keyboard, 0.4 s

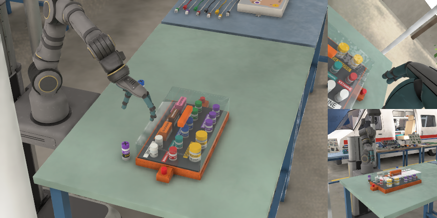R -80 918 1288, 0 100 0, 86 0 -50, 81, tips 12 -11 103, 18 89 104, 4 90 105. Camera 1120, 0 58 82, 100 1 0

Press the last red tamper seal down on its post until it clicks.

esc
